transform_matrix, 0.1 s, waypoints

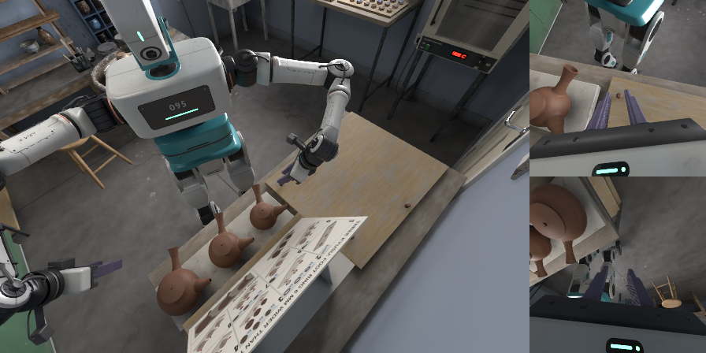R 450 -327 197, -41 13 -90, -30 -96 -1, 45. L 320 252 81, -36 -35 -87, -68 73 -1, 33. Base. Camera 766 72 836, -53 13 -84, 37 93 -9
right matrix: 0.865 -0.296 -0.406 0.450 -0.265 -0.955 0.131 -0.327 -0.426 -0.005 -0.905 0.197; gripper: 0.045
left matrix: -0.633 -0.685 -0.360 0.320 -0.590 0.729 -0.347 0.252 0.500 -0.007 -0.866 0.081; gripper: 0.033
base: 0.000 0.000 0.000

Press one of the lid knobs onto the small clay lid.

right matrix: 0.865 -0.295 -0.407 0.450 -0.266 -0.955 0.127 -0.327 -0.426 -0.002 -0.905 0.197
left matrix: -0.640 -0.676 -0.364 0.320 -0.586 0.737 -0.338 0.253 0.497 -0.003 -0.868 0.077
base: 0.000 0.000 -0.001
